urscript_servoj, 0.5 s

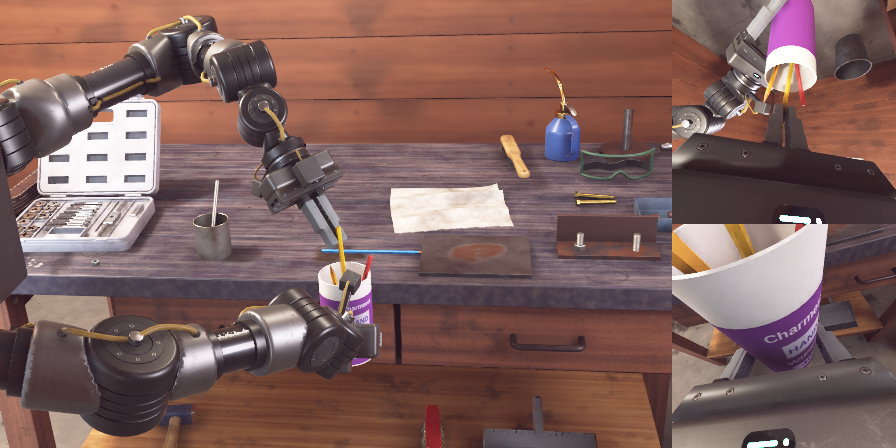R joints 70 -11 -84 43 -37 20 -130, 587 250 865, -2 86 -50, 100 2 0, 76. L joints 104 57 -96 119 -53 -9 106, 575 249 1034, 54 -41 -73, 69 72 10, 6. Torso joints 696. Camera 796 -956 1609, -16 90 -41, 99 15 -6
servoj([1.2270, -0.1971, -1.4620, 0.7523, -0.6427, 0.3449, -2.2659]) # right
rq_move(80) # right
servoj([1.8193, 0.9988, -1.6680, 2.0842, -0.9281, -0.1521, 1.8508]) # left
rq_move(242) # left
set_torso([0.696])

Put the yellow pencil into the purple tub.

servoj([1.2268, -0.1955, -1.4609, 0.7558, -0.6428, 0.3437, -2.2655]) # right
rq_move(93) # right
servoj([1.7259, 1.0165, -1.7028, 2.0746, -0.8372, -0.2165, 1.7688]) # left
rq_move(205) # left
